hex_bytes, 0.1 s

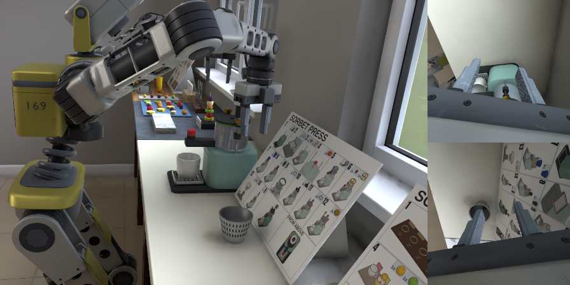R 122 256 941, 0 100 0, 86 0 52, 50. L 29 195 1373, 0 100 -1, 99 0 -13, 60. Base. Camera 497, 2 30 95, 100 -8 0

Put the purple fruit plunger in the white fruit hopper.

done
